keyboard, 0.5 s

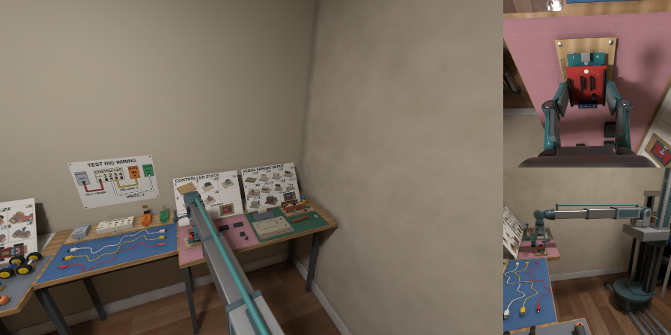R -306 767 886, 0 100 0, -34 0 94, 53. Base. Camera 1623, 0 38 92, 100 0 0

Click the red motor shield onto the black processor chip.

> d1 f17 x13
